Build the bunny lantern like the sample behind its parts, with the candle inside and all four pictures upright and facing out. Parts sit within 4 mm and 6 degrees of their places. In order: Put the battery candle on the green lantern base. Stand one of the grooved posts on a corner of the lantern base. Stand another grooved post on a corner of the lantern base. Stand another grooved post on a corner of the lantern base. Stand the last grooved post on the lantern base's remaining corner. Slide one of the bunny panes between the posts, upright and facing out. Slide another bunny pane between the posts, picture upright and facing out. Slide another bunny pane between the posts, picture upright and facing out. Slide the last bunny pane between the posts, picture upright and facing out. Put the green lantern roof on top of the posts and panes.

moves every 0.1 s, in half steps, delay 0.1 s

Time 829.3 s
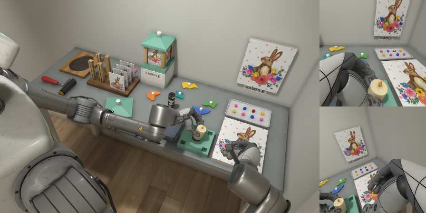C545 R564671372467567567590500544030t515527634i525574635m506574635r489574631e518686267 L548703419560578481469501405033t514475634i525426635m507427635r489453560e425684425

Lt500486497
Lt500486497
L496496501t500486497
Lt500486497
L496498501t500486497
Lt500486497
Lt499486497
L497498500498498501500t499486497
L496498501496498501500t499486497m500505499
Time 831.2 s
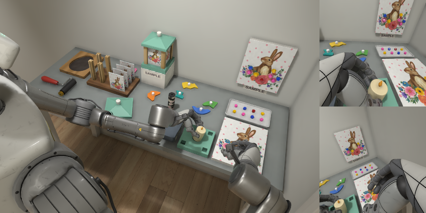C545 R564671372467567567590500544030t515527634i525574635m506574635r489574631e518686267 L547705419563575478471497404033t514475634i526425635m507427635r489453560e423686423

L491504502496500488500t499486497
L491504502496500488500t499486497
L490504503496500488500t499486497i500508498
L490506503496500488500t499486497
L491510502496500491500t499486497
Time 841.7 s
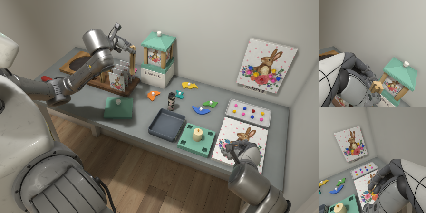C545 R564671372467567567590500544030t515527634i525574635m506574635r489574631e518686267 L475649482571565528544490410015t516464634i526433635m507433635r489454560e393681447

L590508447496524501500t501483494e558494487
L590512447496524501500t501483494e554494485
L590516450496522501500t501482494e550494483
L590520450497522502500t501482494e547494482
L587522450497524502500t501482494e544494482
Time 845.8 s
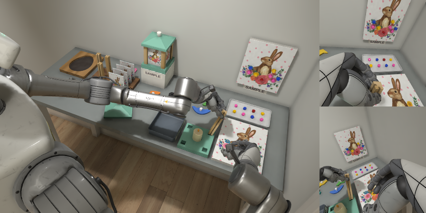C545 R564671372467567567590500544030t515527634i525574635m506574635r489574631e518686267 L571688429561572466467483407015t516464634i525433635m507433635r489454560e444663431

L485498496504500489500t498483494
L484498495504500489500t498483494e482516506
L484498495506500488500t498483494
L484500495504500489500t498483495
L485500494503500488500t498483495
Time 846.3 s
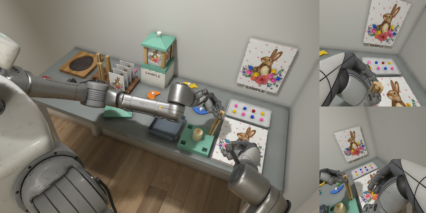C545 R564671372467567567590500544030t515527634i525574635m506574635r489574631e518686267 L568688428567567469467490406015t516464634i525433635m507433635r489454560e438669432

L484502495503500488500t498483495
L482502493506500488500t498483494
L482504493504500489500t498483494
L484504495504502489500t498483494
L484504495504500489500t498483495
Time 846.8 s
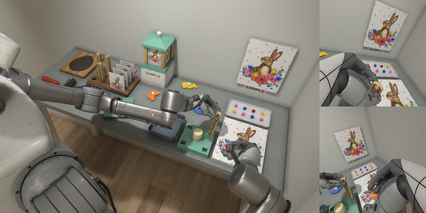C545 R564671372467567567590500544030t515527634i525574635m506574635r489574631e518686267 L564689427574561472466497406015t516464634i525433635m507433635r489454560e433675431

L485506494504500489500t498483495
L488514494t498483495
L490512497t497483494
L494506499499500498500t497483494
Lt497483494
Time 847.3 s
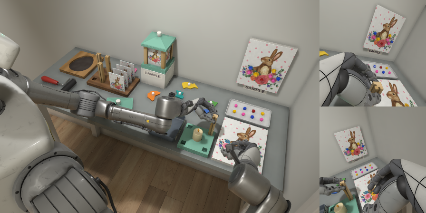C545 R564671372467567567590500544030t515527634i525574635m506574635r489574631e518686267 L562691425577557473466502406015t516464634i525434635m507433635r489454560e428680429

Lt497483494
Lt497483494
Lt498491498i499505499m500504499
Lt500500501i500501500m500501500
Lt500501500i500499500m500499500
hold
Lt500500499i500499500m500499500
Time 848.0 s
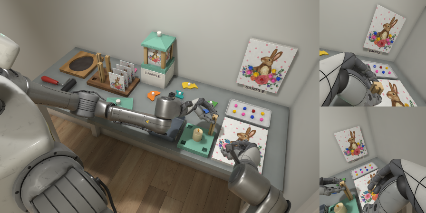C545 R564671372467567567590500544030t515527634i525574635m506574635r489574631e518686267 L562692426578557473466502406018t516467635i526433636m507433636r489454560e428680429

Li500499500m500499500
Lt499505500i500495500m500495500r500500501
Lt499506500i500494500m500494500r500502505
Li500496500m500496500r500503507
Lt500502500r500502507
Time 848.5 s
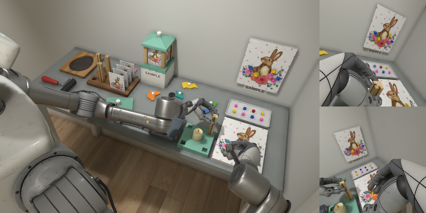C545 R564671372467567567590500544030t515527634i525574635m506574635r489574631e518686267 L562692425578557473466502406029t515472634i526427636m507426636r489455563e428680429

Lr500501506
hold
L497488500
L497472500r500500501e507484512
L482462509500496497500t500502500i500498500m500498500
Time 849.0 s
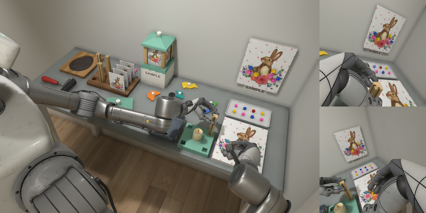C545 R564671372467567567590500544030t515527634i525574635m506574635r489574631e518686267 L562690425578557473466502406030t515473634i526426636m507426636r489457571e428680429

L452462526498486491500
L426472541495478486500
L410482547494474482500e430544497
L404492552496472481500e425546493
L404494552497470480500e426544485
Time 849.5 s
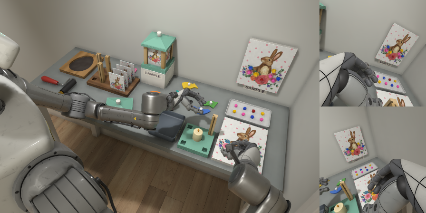C545 R564671372467567567590500544030t515527634i525574635m506574635r489574631e518686267 L546683435587548485482502402034t514475634i526424636m507424636r489457571e417685431

L404496552498470481500e427542479
L406494551498470481500e430536477
L404496552500470480500e432534476
L404496552502470479500e435530473
L405496553503468480500e438526474
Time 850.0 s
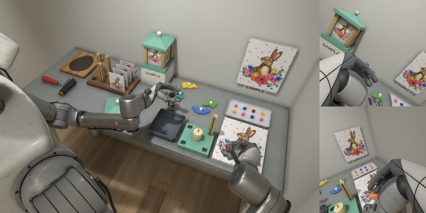C545 R564671372467567567590500544030t515527634i525574635m506574635r489574631e518686267 L521681450594532509509502400034t514475634i526424636m507424636r489457571e397696426

L407494552503468480500e442520473
L407496552504470482500e445516476
L407496552504470485500e447514480
L407498552501470492500e457510482
L407500552502468499500e462508486
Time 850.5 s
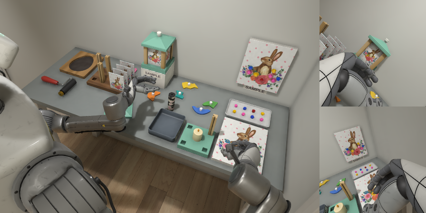C545 R564671372467567567590500544030t515527634i525574635m506574635r489574631e518686267 L497679465592518536536501407034t514475634i526424636m507424636r489457571e381701420

L408498551498468504500e470504490
L410498553493468510500e480502493
L408498554491468514500e485502496
L408496554489468516500e489500498
L409496555488468514500e492498503
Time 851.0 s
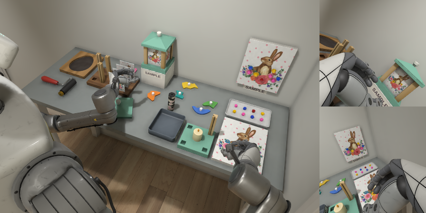C545 R564671372467567567590500544030t515527634i525574635m506574635r489574631e518686267 L472679479577527558560501420034t514475634i526424636m507424636r489457571e372702418

L409496555487468512500e495496506
L409498555487468512500e497496510
L411498554485468514500e500494513
L409496555484468512500e502494516
L409496555484468509500e503492520
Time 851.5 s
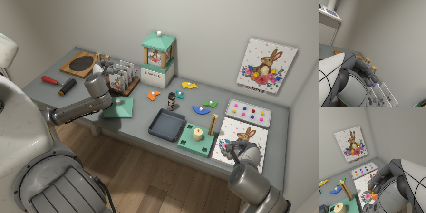C545 R564671372467567567590500544030t515527634i525574635m506574635r489574631e518686267 L448679495554543572580500440034t514475634i526424636m507424636r489457571e369701420

L411498554484470509500e502490523
L415500553484470509500e517496512
L434510545488476507500e526504495
L467524530492486503500
L491526514
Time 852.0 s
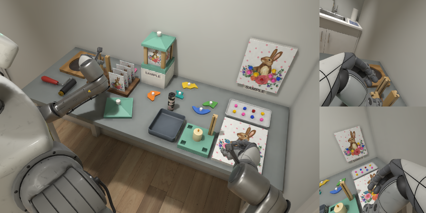C545 R564671372467567567590500544030t515527634i525574635m506574635r489574631e518686267 L427681508534555576592499460034t514475634i526424636m507424636r489457571e371700422

hold
L497504500
hold
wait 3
L500500500
hold
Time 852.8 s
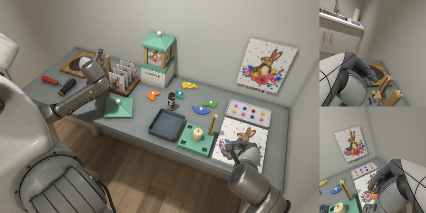C545 R564671372467567567590500544030t515527634i525574635m506574635r489574631e518686267 L427684509532556576592500461034t514475634i526424636m507424636r489457571e371701421

L499498498
hold
hold
L498514504
L498530507
L499536508
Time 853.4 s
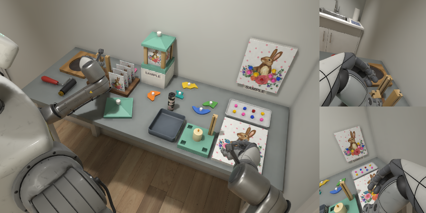C545 R564671372467567567590500544030t515527634i525574635m506574635r489574631e518686267 L427685509532556576592500461034t514475634i526424636m507424636r489457571e371701421

L500530507
L501516504
hold
hold
Lt500497500i500502500m500503500
Lt501494500i500506500m500506500
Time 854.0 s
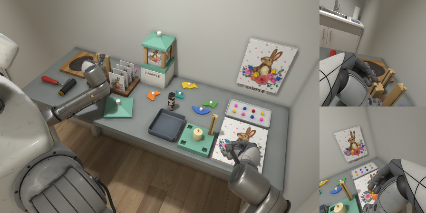C545 R564671372467567567590500544030t515527634i525574635m506574635r489574631e518686267 L427691511532556576592500461034t514475634i526424636m507424636r489457571e371702419

Lt501494500m500506500
Lt501495500i500506500m500506500
Lt501496500i500506500m500506500
Lt501496500i500506500m500506500
Lt500500499i500506500
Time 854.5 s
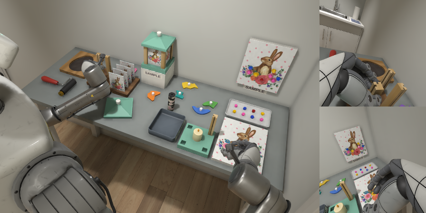C545 R564671372467567567590500544030t515527634i525574635m506574635r489574631e518686267 L427691511532556576592500461019t516467634i526433636m507433636r489457571e371702419

Lt501495498i499502499m500503498
Lt501487496i499504498m500505497r500499497
Lt502480494i499506497m499507496r500500497
L497496500t502481495r500500497
L497482500t502483495i499508497r500500497e502494513
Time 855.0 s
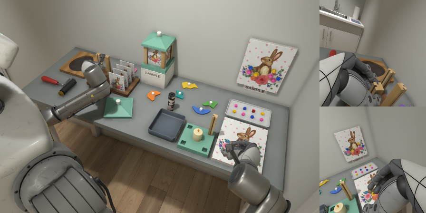C545 R564671372467567567590500544030t515527634i525574635m506574635r489574631e518686267 L427691511532556576592500461015t516466634i526435635m507435635r489456569e371702419

L497462500t501483495m500508496r500500497e506490521
L497434500498506501500t501484495r500500497e509486528
L496412501497512500500t501484495r500499497e509480538
L497398500496518498500t501483495r500499497e508476547
L500392497496522498500t501483495m499508497r500499497e511470554
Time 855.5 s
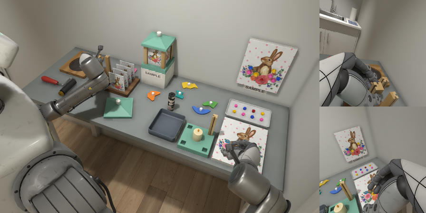C545 R564671372467567567590500544030t515527634i525574635m506574635r489574631e518686267 L427678511536557574590499457015t516466634i526435635m507435635r489456564e372699425

L515398486494526499500t501483495e522470553
L534412472496526501500t501483495r500499498e536472545
L555440454496526501500t501484495r500498499e545482526
L571468442494526499500t501484495e550492510
L579486436494524499500t501483495e557502493
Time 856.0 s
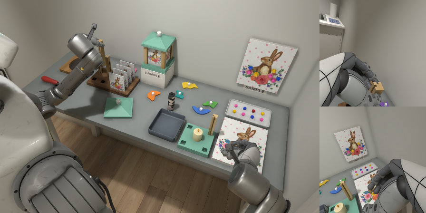C545 R564671372467567567590500544030t515527634i525574635m506574635r489574631e518686267 L435655505551560562578497438015t516466634i526435635m506434635r489454560e379692436

L579494436497522500500t501483495e563508481
L581498435497522500500t501483495e560506477
L581500435494524499500t501484495e556502481
L581498435494524499500t501484495e555498484
L579498436496522501500t501483495e555498484
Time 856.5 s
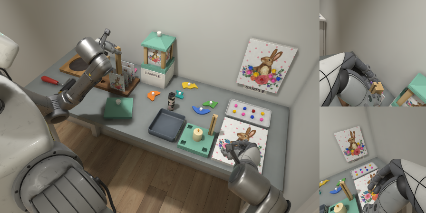C545 R564671372467567567590500544030t515527634i525574635m506574635r489574631e518685267 L458653487563562547563494423015t516466634i526435635m506434635r489453560e394693433

L579498436496522501500t501483495e552494483
L581498437496524501500t501483495e551494482
L579498436496524501500t501483495e553492481
L579498436496522501500t501483495e553492480
L579498436494522499500t501484495e552490479
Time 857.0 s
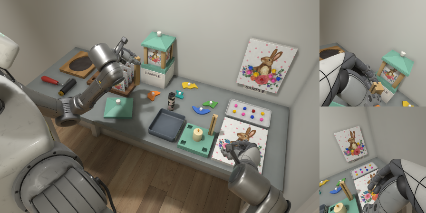C545 R564671372467567567590500544030t515527634i525574635m506574635r489574631e518686267 L481653469570564531546492412015t516466634i526435635m506434635r489453560e409691428

L581498437496524501500t501484495e549488478
L581498437496524501500t501483495e549486478
L579498436496522501500t501483495e549484478
L581498435494522502500t501483495e549482478
L582496436496524501500t501483495e548480477
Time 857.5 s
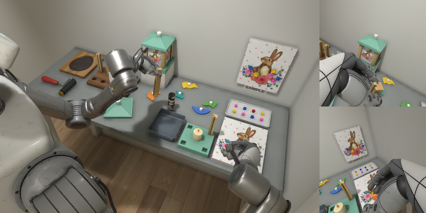C545 R564671372467567567590500544030t515527634i525574635m506574635r489574631e518686267 L504654451574566513528488405015t516466634i526435635m506434635r489453560e422688422

L581496437497524502500t501483495e545480476
L579498436497522502500t501483495e543474490
L581496437496522501500t501484495e537466512
L581500437497524502500t500483495e535460524
L579504439497524502500t500483495e532452533
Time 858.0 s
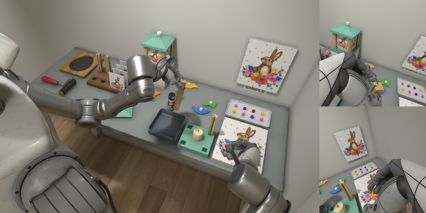C545 R564671372467567567590500544030t515527634i525574635m506574635r489574631e518686267 L527653432573569496508486401015t516466634i526435635m506434635r489453560e435681419

L577512440497524502500t500483495e526446545
L574530445497526502500t500483495e517446550
L569550449497526502500t500483495e510450550
L558568457494524502500t500483495m500508497e504460545
L548580467495524504500t500483495e500482523
